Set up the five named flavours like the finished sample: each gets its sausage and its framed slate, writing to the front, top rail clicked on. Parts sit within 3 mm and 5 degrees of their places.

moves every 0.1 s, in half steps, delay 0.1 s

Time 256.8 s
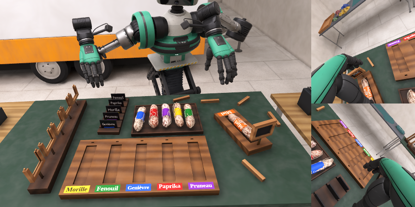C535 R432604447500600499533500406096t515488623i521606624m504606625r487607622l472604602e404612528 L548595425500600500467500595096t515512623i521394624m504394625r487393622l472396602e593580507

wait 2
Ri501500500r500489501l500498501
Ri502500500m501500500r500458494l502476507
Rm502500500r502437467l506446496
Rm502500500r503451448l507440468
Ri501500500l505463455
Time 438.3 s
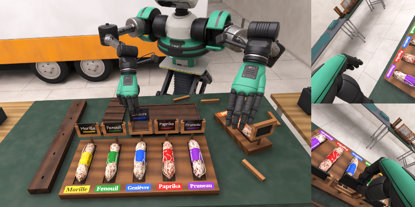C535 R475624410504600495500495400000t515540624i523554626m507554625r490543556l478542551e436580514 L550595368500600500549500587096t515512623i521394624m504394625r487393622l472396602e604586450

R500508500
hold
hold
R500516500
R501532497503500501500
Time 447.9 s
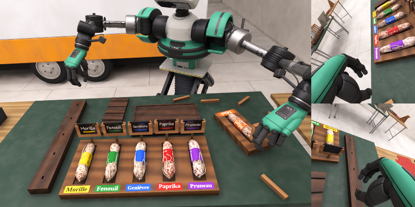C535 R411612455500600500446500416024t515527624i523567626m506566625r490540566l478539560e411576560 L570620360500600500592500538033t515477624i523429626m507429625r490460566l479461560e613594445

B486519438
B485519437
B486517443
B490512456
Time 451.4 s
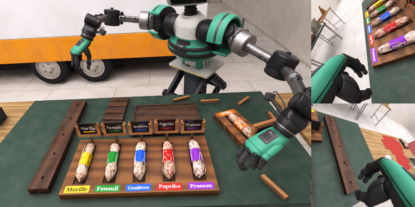C535 R407611485500600500430500429024t515527624i523567626m506566625r490540566l478539560e428576587 L568638354500600500595500532033t515477624i523429626m507429625r490460566l479461560e615594438

L595562484500486500500
L591560485500486500500
L579552488500488498500
L561540490500490498500
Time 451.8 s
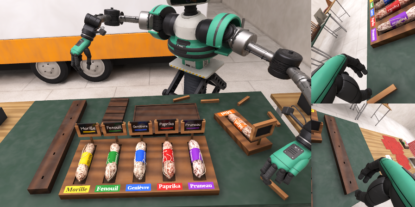C535 R407611484500600500430500429024t515527624i523567626m506566625r490540566l478539560e428576587 L586650351500600500591500541033t515477624i523429626m507429625r490460566l479461560e618595440

L534522494
L512508499
hold
L500498500
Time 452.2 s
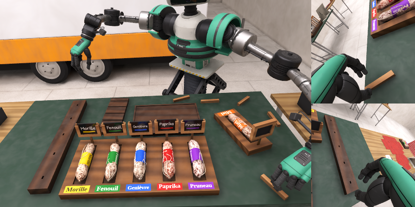C535 R407611484500600500430500429024t515527624i523567626m506566625r490540566l478539560e428576587 L591653350500600500590500543033t515477624i523429626m507429625r490460566l479461560e618596440

hold
hold
hold
L495510513500498500500t500496500i500505500m500504500
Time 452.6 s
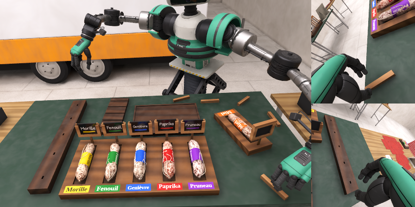C535 R407611484500600500430500429024t515527624i523567626m506566625r490540566l478539560e428576587 L591652350500600500590500543033t515477624i523429626m507429625r490460566l479461560e617596440

L489524525500496500500
L491538523t500499500i500501500m500501500
L494542512500498502500t501494499i500503499m500502499l500500499
L497542503t500499500i500501500m500502500l500501500
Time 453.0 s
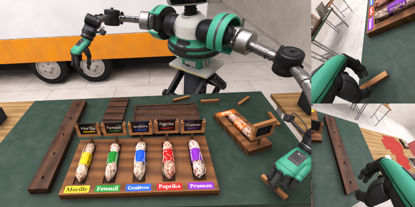C535 R407611485500600500430500429024t515527624i523567626m506566625r490540566l478539560e428576587 L589659354500600500590500544026t515473624i523433625m507432625r490460566l479461560e621595442

L500534500t500495499i500504499m500502500
L500520500t501489498i500506499m500505499r500500497l500500498
Lt500502500i500499500m500500501r500500501l500499500
Lt500505501m500499501r500500501l500500501
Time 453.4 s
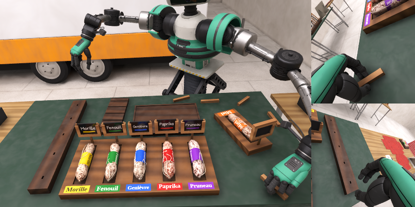C535 R407611484500600500430500429024t515527624i523567626m506566625r490540566l478539560e428576587 L589664353500600500590500545014t516466623i523438625m507436624r490460564l478461558e620597442

Lt499505502i500498501m500501501
L500500500t500502501i500499500m500505500
Lm500506500
Lm500506500
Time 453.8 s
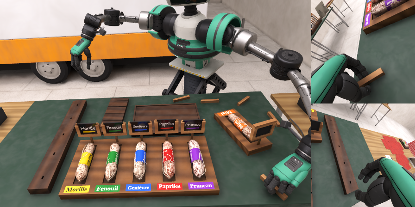C535 R407611485500600500430500429024t515527624i523567626m506566625r490540566l478539560e428576587 L589663354500600500589500545019t515471625i523435625m507439626r490460566l478461560e620597442

Lm500506500
Li500499501m500506500
Lm500506500
Lt500499500m500501499
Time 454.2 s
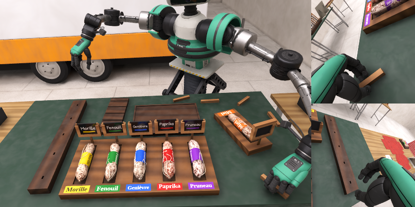C535 R407611485500600500430500429024t515527624i523567626m506566625r490540566l478539560e428576587 L589663354500600500590500545017t515472625i523433626m507445626r490460566l478461560e620597442

Lt501489497i500505498m499503497r500500499l501500499
Lt501480494i499509497m499506496r500500497l501500497
Lt502477492i499510497m499510495
Lt500481493m499512494r500500497l501500497
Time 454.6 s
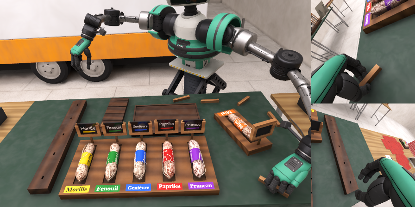C535 R407611485500600500430500429024t515527624i523567626m506566625r490540566l478539560e428576587 L589664354500600500590500545010t517466623i523438624m506444625r490460563l479461557e620597442

Li499507498m499513494r500500497l501500497
hold
Lr500500497l500500498
Ll500500498
Lr499499497l500499498
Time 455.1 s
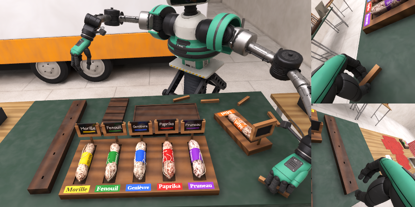C535 R407611485500600500430500429024t515527624i523567626m506566625r490540566l478539560e428576587 L589664354500600500590500545009t517466623i523439624m505445625r491460560l479461554e620597442

hold
L502500500
Lt498482494r500499499l500499499
hold
hold
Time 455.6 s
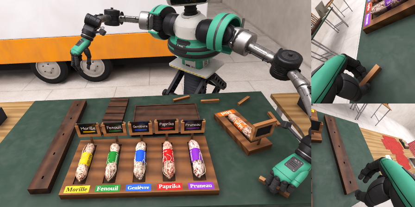C535 R407611485500600500430500429024t515527624i523567626m506566625r490540566l478539560e428576587 L589664353500600500590500545009t516466624i523439624m505445625r490459557l479459552e620597442

L493478504500498500500t498482493r500499499l500499499
L479456509500496500500
L451442519500488500500
L423448532500482500500r499498499
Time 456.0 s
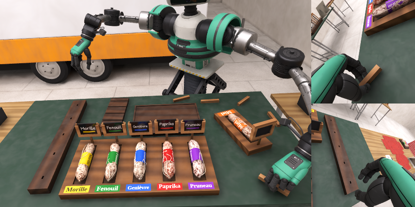C535 R407611484500600500430500429024t515527624i523567626m506566625r490540566l478539560e428576587 L586658354500600500589500546009t515466624i523439624m505445625r490458556l478458551e624590443

L405452540500478500500
L402454539500478500500e513454511
L402454539502478502500e508478508
L402452537500476502500
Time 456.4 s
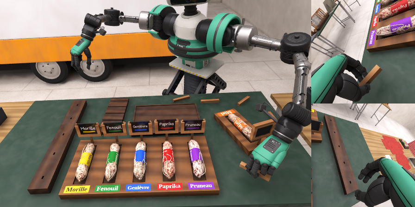C535 R407611485500600500430500429024t515527624i523567626m506566625r490540566l478539560e428576587 L568649362500600500581500559009t515466624i523439624m505445625r490457556l478458551e627580446

L402454539500476502500
L402452539500476502500
L402452539502478502500
L402452539500478500500
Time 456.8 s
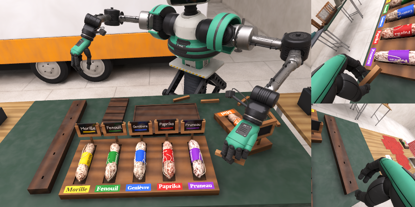C535 R407611485500600500430500429024t515527624i523567626m506566625r490540566l478539560e428576587 L548640370499600500570500571009t515466624i523439624m505445625r489457556l478458551e626584444

L404452536500476500500
L404454537500476500500
L404454536500476500500
L402454539500478500500
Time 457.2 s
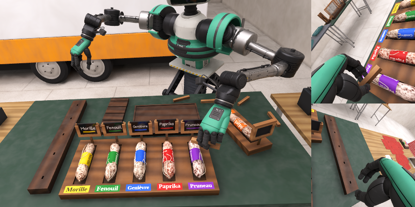C535 R407611484500600500430500429024t515527624i523567626m506566625r490540566l478539560e428576587 L529630377499600500558501581009t515466624i523439624m505445625r489457556l478458551e614600438

L402454539500478500500
L401456541500478500500t497482493
L399462542500476500500
L397470542500476500500
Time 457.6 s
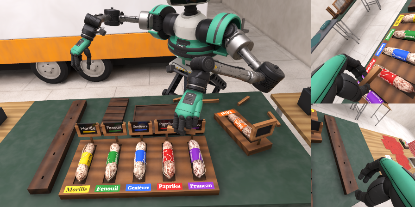C535 R407611484500600500430500429024t515527624i523567626m506566625r490540566l478539560e428576587 L509621385499600500545501590009t515466623i523440624m505445626r489457556l478458551e592607432

L395478543500476498500
L395486543500476498500
L395494543498476500500
L395504543498476500500
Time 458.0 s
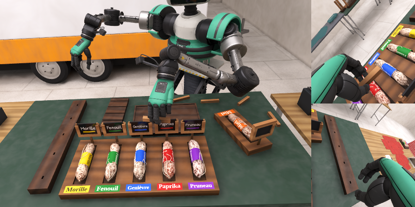C535 R407611484500600500430500429024t515527624i523567626m506566625r490540566l478539560e428576587 L488618394500600500528500596009t514466623i523440624m505444626r489457556l478458551e568607432

L395512543500476500500
L397520542500476500500
L398528540500476500500
L402534539498476500500e404482545
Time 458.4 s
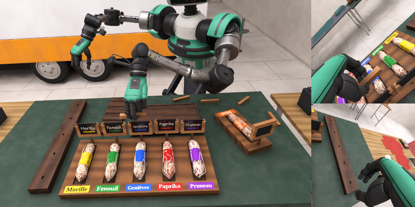C535 R407611485500600500430500429024t515527624i523567626m506566625r490540566l478539560e428576587 L467621402500600499512501599009t514466623i523440624m505444626r489457556l478458551e546605439

L417534533498480500500
L438530525498486500500
L466516514500492502500t500482493m500514492
hold
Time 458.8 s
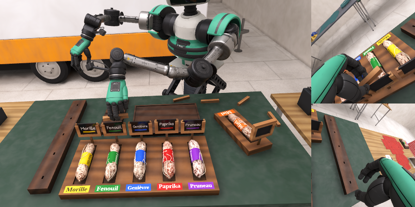C535 R407611485500600500430500429024t515527624i523567626m506566625r490540566l478539560e428576587 L452627408500600499499501600009t514466623i523440624m505444626r489457556l478458551e533602446

L500498500
L502500500
hold
L500502500498502498500
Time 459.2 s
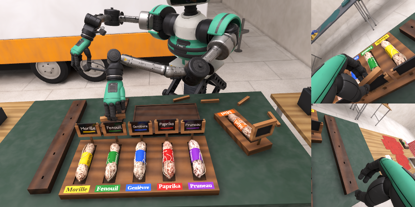C535 R407611484500600500430500429024t515527624i523567626m506566625r490540566l478539560e428576587 L451627408499600499499501600009t514467623i523441624m507445625r489457556l478458551e533602446

L500502500498508498500
L500504498497512497500
L500504498497512497500
L498506498497512497500
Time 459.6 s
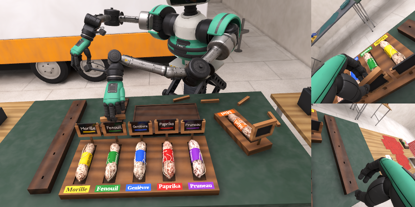C535 R407611485500600500430500429024t515527624i523567626m506566625r490540566l478539560e428576587 L451628408501600497504503600009t514467623i523441624m507445625r489457556l478458551e533603446

L498506498498514498500
L498506498498514498500
L500504498497512497500
L500502500497510497500
